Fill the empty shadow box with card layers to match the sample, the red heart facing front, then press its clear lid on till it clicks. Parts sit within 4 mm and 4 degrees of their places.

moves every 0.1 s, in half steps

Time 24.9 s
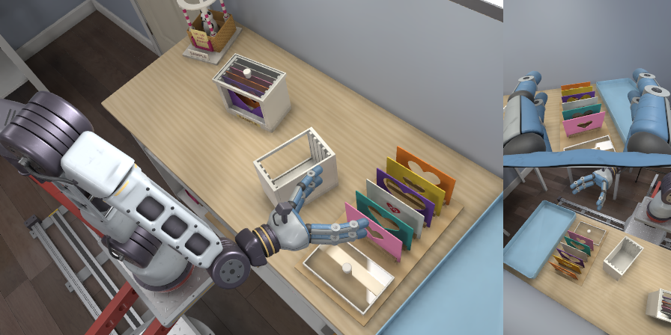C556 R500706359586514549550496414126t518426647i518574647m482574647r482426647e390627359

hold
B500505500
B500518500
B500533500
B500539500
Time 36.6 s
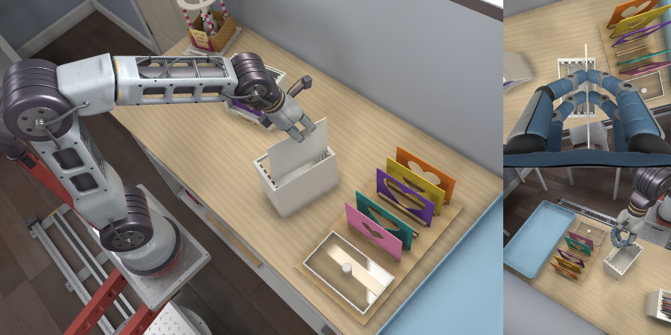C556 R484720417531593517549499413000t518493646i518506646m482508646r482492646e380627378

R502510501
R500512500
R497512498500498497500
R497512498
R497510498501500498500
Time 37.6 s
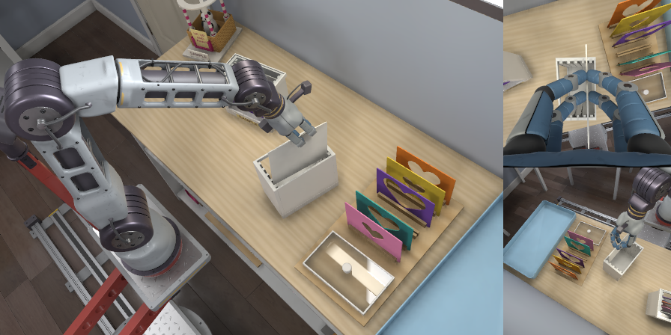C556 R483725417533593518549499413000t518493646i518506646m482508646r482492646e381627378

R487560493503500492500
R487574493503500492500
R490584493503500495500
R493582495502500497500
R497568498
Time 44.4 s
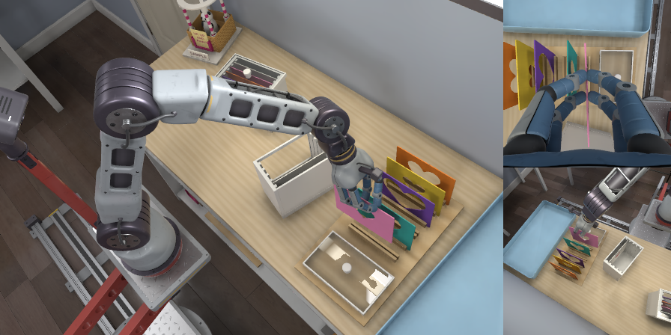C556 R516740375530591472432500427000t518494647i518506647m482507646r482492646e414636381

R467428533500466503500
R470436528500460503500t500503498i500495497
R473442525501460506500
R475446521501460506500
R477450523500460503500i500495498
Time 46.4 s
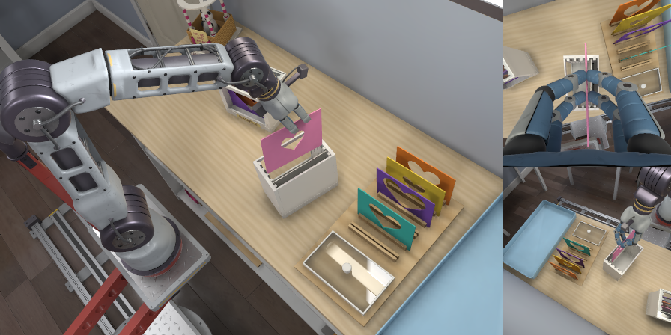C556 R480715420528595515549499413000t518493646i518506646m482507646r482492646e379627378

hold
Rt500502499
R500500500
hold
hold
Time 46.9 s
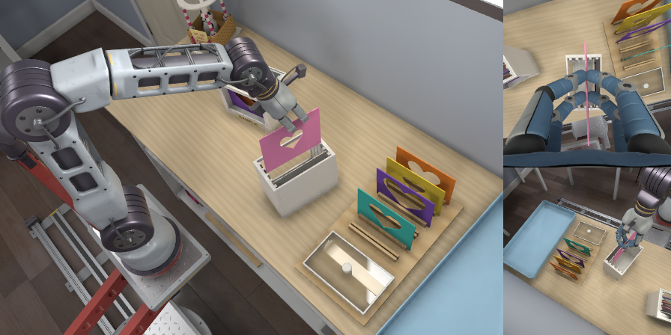C556 R480715421528595515549500413000t518493646i518506646m482507646r482492646e379627378

hold
hold
hold
hold
hold
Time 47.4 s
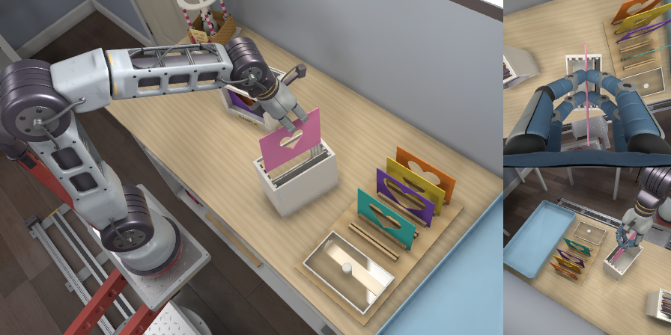C556 R480715421528595515549500413000t518493646i518506646m482507646r482492646e379627378

hold
hold
hold
hold
hold
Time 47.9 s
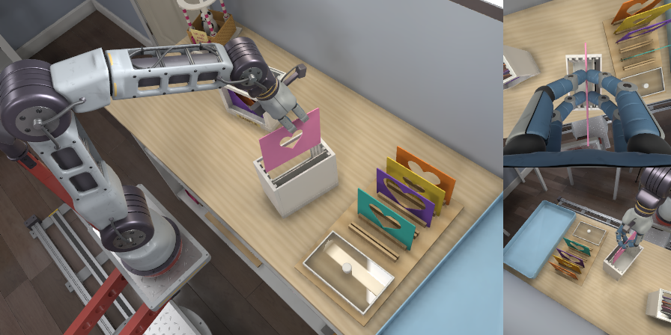C556 R480715421528595515549500413000t518493646i518506646m482507646r482492646e379627378

hold
hold
hold
hold
hold
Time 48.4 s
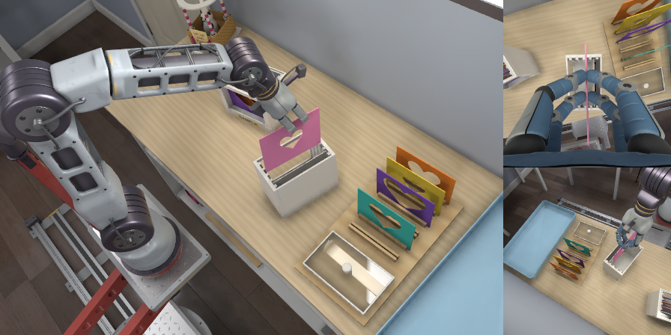C556 R480715421528595515549500413000t518493646i518506646m482507646r482492646e379627378

hold
R501504498
R501508498
R501512498500502500500
R500512500
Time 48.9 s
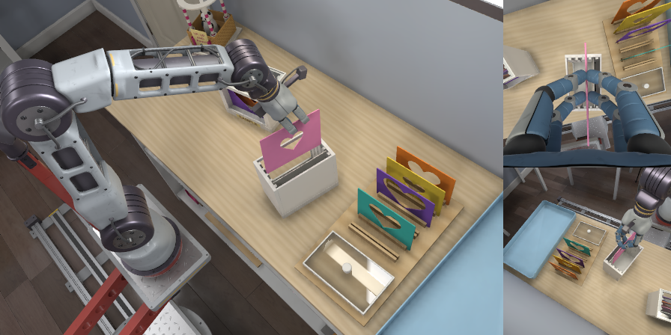C556 R480717421528595515549500413000t518493646i518506646m482507646r482492646e379627378

R500512500
R502512501
R503510502i500497499
R507510505
R508508503
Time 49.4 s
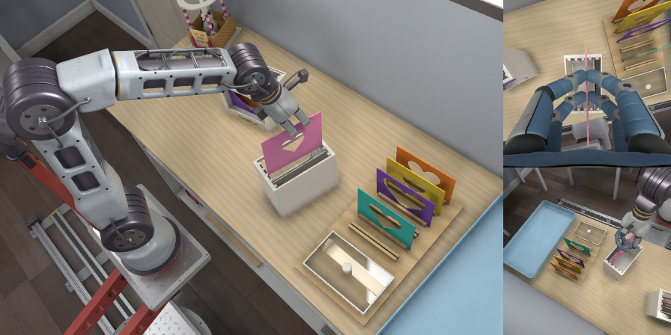C556 R481719421528595515548500412000t518493646i518506646m482507646r482492646e381628379

R508510503
R503510502
R500512500
R498512499
R497512498501500498500
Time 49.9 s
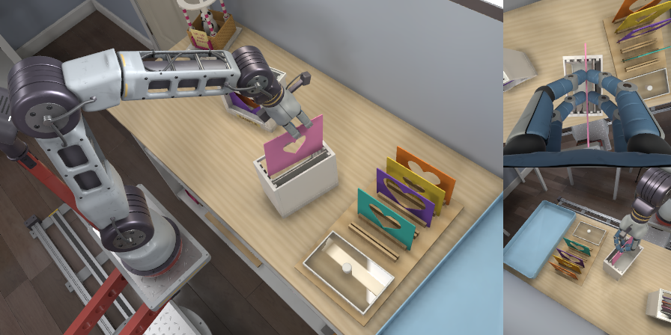C556 R482722422528595515548500412000t518493646i518506646m482507646r482492646e383628380

R497510498
R497506498
hold
hold
R496518499502500497500
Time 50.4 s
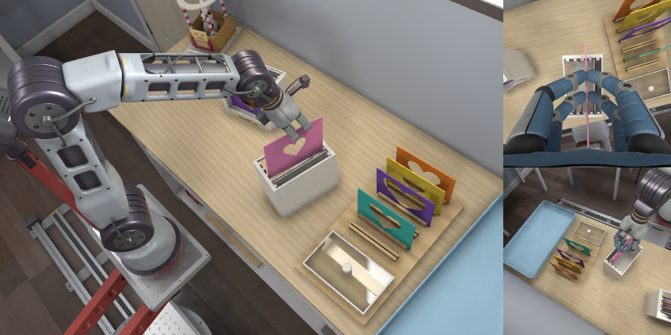C556 R481724421528595515548500412000t518493646i518506646m482507646r482492646e382628379

R492538497502500494500
R487560493503500492500
R487574493505500493500
R490584493503500495500
R493584495
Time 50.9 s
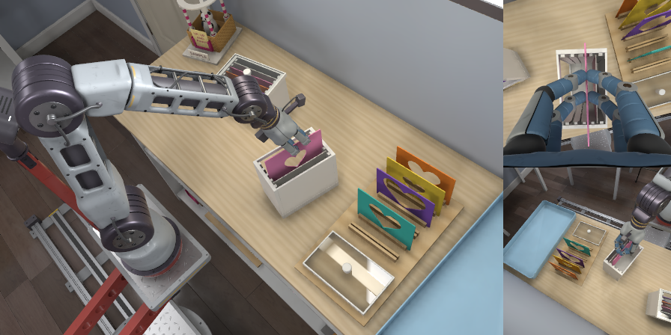C556 R479739420533593518548500412000t518493646i518506646m482507646r482492646e385628380

R497570498501500498500t500503499
R498550499
R500530500
R500516500
Rt500500499i500499499m500498499r500503499
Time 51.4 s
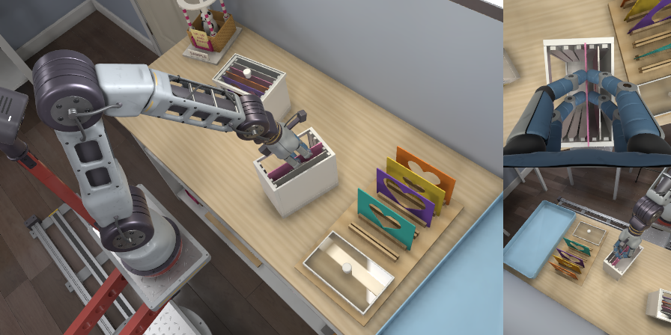C556 R479751420534592519548500412000t518493646i518506646m482507646r482492646e392629383

Rt500497500i500503500m500501500r500499500
R500500500t500495500i500506500m500503500r500498500
Rm500503501r500498501
Rm500503500
hold
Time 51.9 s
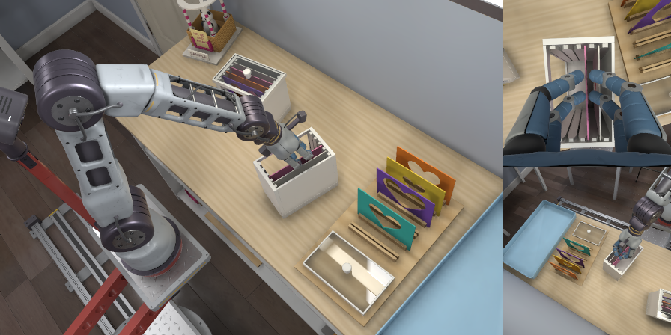C556 R478751420534592519548500412007t518488646i518511646m482510647r482490647e392629383

Rt500500501i500500501m500501500
hold
R500496500t500498500i500502500m500503500r500497499
R500480500t500496500i500504500m500505500r500495500
R503462500498504499500r500495500
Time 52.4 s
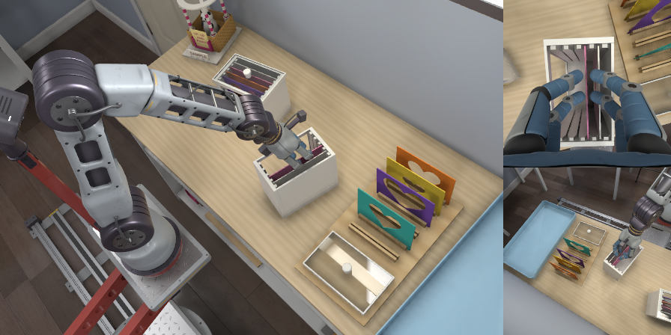C556 R479750420534592519548500412011t518486647i518513647m482513647r482488646e391629383

R522454496498516499500i500503500
R546458494500526500500
R567474492501534498500
R577490489500538497500
R580500488500538497500
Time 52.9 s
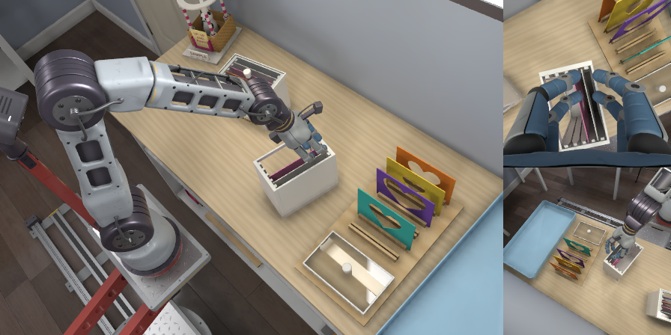C556 R491742418538592510527499404016t518484647i518516647m482516647r482484647e394630384

R577500489500538497500
R574500489500538497500
R571500490500538497500
R569500490500538497500
R569500490500538497500
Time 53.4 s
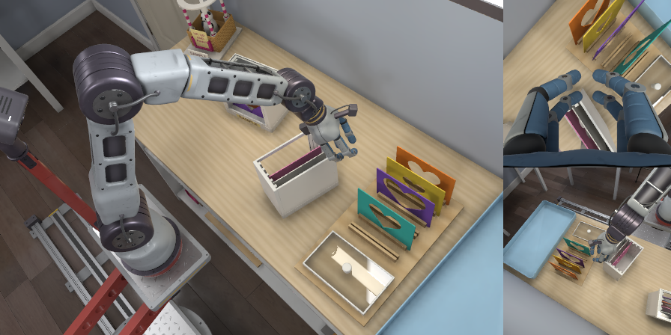C556 R509742415541591497494499400016t518484647i518516647m482516647r482484647e408635389

R569500490500538497500
R569500490500538497500
R569502490500538497500
R570502491501536498500
R573504491501536498500
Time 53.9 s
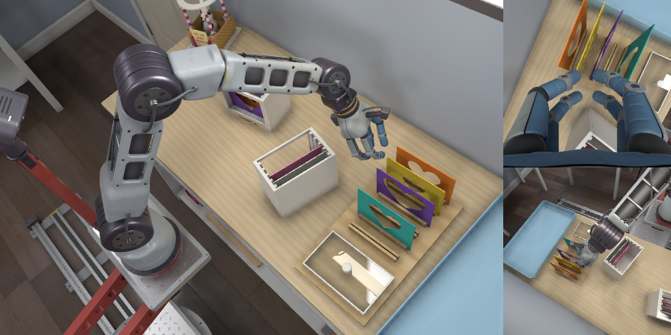C556 R527742412538591484462499408016t518484647i518516647m482516647r482484647e423643394

R577504489500538497500
R583506488498538499500
R585508487500536497500
R591512486500534497500
R588514487500528497500
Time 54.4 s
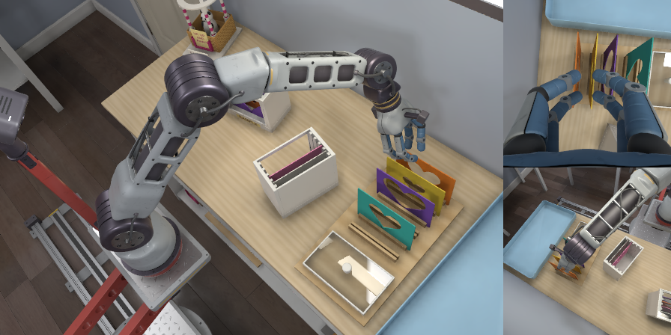C556 R548744408532590472434500425016t518484647i518516647m482516647r482484647e442658398

R570522488498516499500
R545524493
R522518496
hold
hold
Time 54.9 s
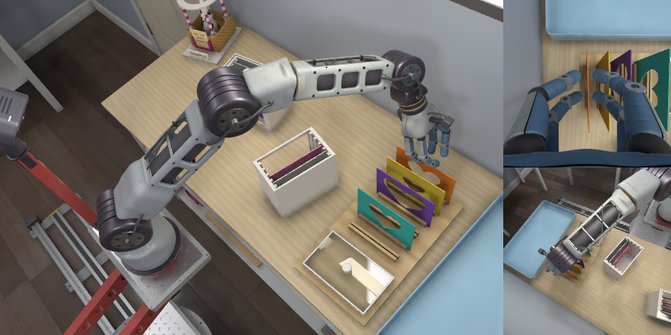C556 R558748406530590469429500429016t518484647i518516647m482516647r482484647e451669399

hold
R502512501
R503526500
R503538500
R501540498
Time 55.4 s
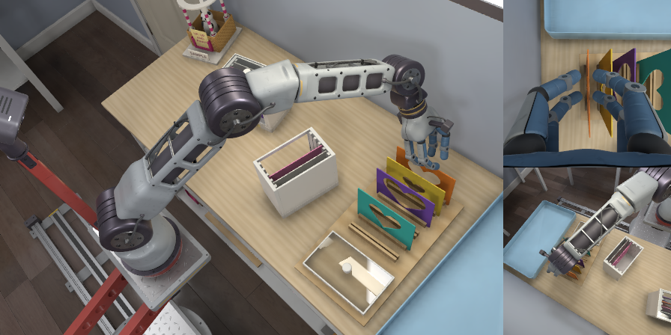C556 R559752406531590469429500429016t518484647i518516647m482516647r482484647e452670399

R502534501
R500524500
hold
R500504500
R500500500
Rt500504500i500496500m500496500r500504500
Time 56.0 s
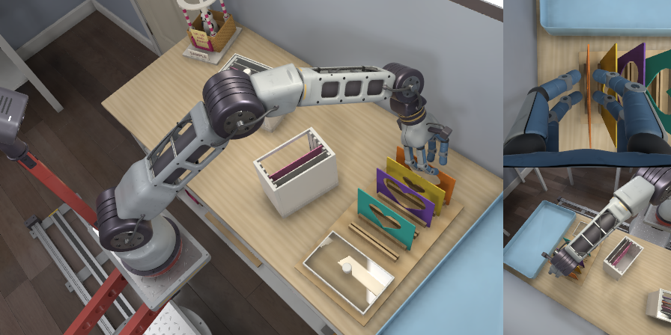C556 R559758406531590469429500429016t518484647i518516647m482516647r482484647e454672400

Rt500505500i500495500m500495500r500506500
Rt500505500i500495500m500495500
Rt500505500i500495500m500495500r500506500
Rt500505500i500495500m500495500r500506500
Rt500505500i500495500m500495500r500506500
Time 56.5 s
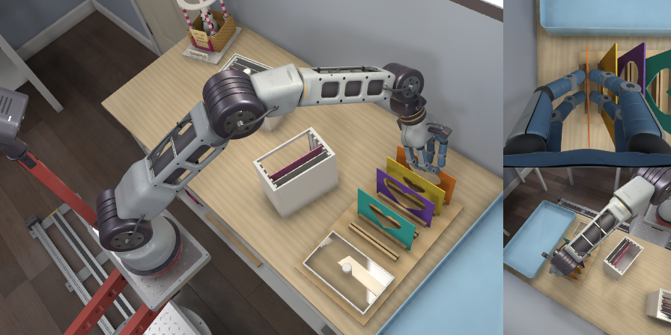C556 R559758406531590469429500429004t518491647i518510647m482510647r482491647e454672400

R499492502t500505500i500494500m500494500
R499476502t500502499i500496498m500495498r500505497
R491456509t500506497i500491495m500490495r500511494
R480438520t500502498i500496497m500495497r500506497
R467424533
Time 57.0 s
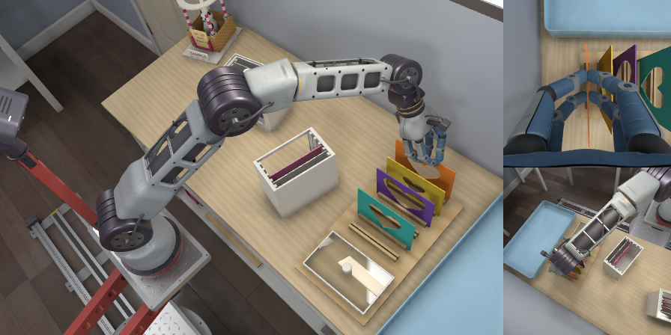C556 R557750408531590469429500429000t518494646i518506646m482508647r482494647e451668400

R458414541
R453410545502490501500
R453412545500476503500
R453420538500466503500
R450434533499462504500
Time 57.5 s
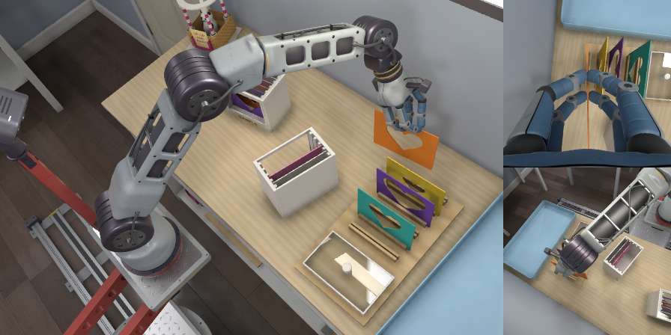C556 R546728419534590474440500420000t518494646i518507646m482508647r482493647e438655401

R447444526500462503500
R445454522500462503500
R440462516500462503500
R436470514501460506500
R436476511501460506500
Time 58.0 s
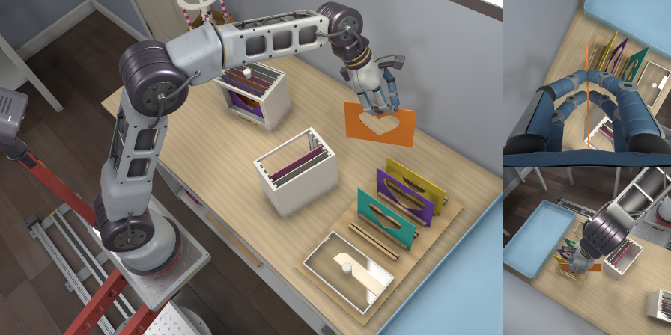C556 R531717425538591486470498405000t518494646i518507646m482508647r482493647e422642397

R437482506501462506500
R435486505500462503500
R433490501500462503500
R431494500500460503500
R431498497501462506500
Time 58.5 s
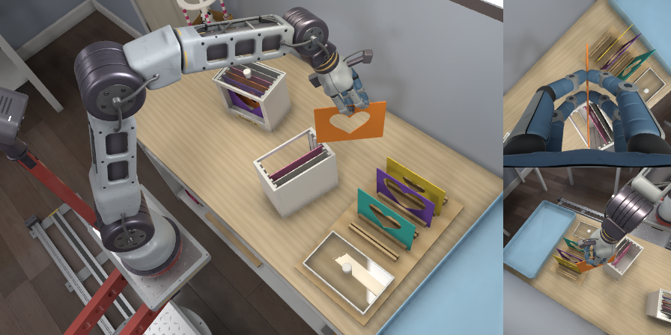C556 R514714426538592500504498400000t518494646i518507646m482508647r482493647e406634390

R428498498501462506500
R425500498499462504500
R421498497500460503500
R414500497500460503500
R411500498500466503500
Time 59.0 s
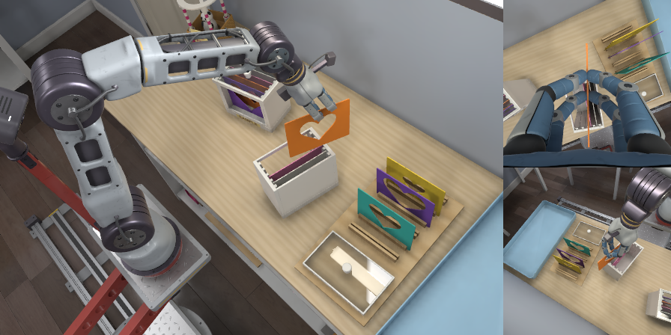C556 R495713426534593513538499408000t518494646i518507646m482508647r482493647e389629383

R411502498499476504500
R425506498499486504500
R445510498500492503500
R468510500
R486506500
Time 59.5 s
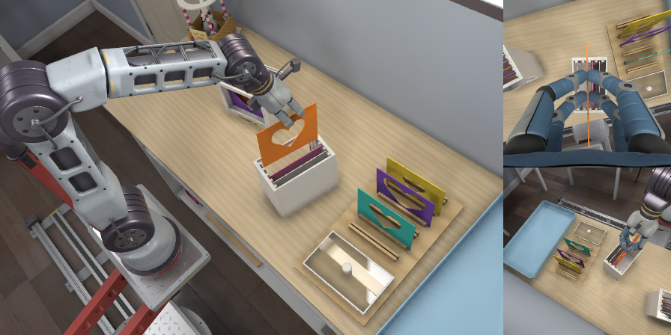C556 R478715425530594517550499413000t518494646i518507646m482508647r482493647e377627378

R497502500
hold
hold
hold
hold
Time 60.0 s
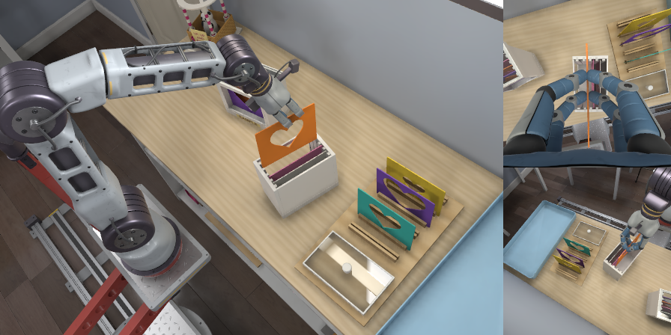C556 R477715425530594517550500413000t518494646i518507646m482508647r482493647e377627378

hold
hold
hold
R500502500
R499508502
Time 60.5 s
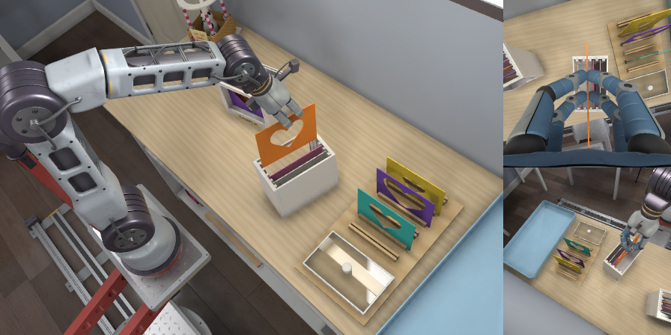C556 R477716425530594517550500413000t518494646i518507646m482508647r482493647e377627378

R499512502
R500512500
R502512501
R502512501
R505512503
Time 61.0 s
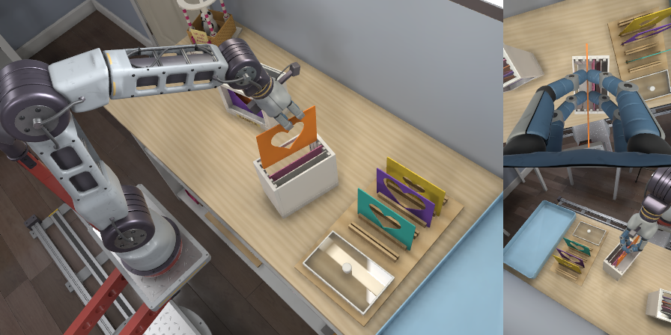C556 R477719426530594517550500413000t518494646i518507646m482508647r482493647e378627378

R506508502
R507510505
R505508503
R503512502
R500510500
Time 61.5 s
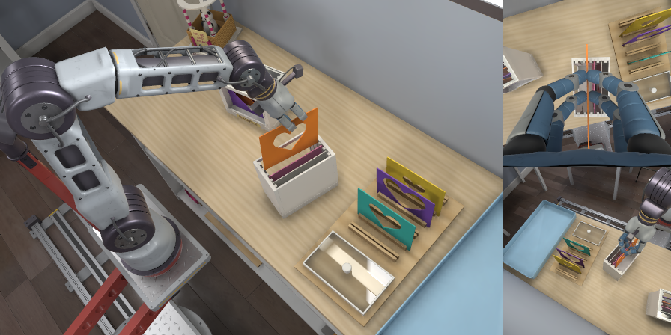C556 R479721427530594517550500413000t518494646i518507646m482508647r482493647e380627379

R498512499500500497500
R498512499
R497510498501500498500
R497508498
R498502499
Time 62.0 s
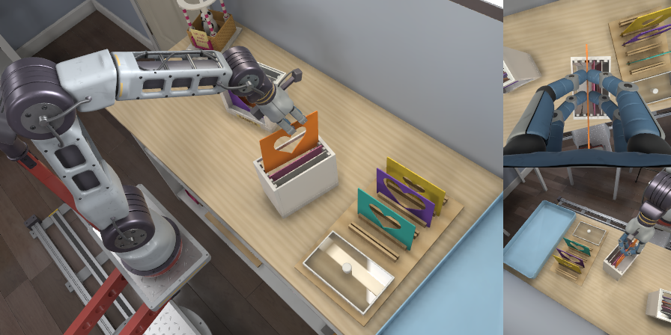C556 R478724426531593517550499413000t518494646i518507646m482508647r482493647e380627379

hold
hold
hold
R497518498501500498500
R491538496503500495500
R487562493503500492500
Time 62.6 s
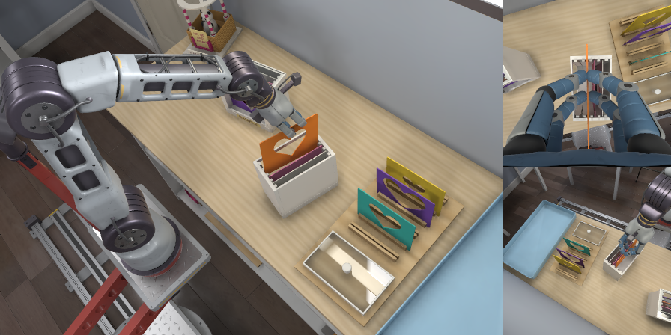C556 R478727426532593518549500413000t518494646i518507646m482508647r482493647e380627379

R487574493503500492500
R491584496503500495500
R493582495502500497500
R497568498
R498550499
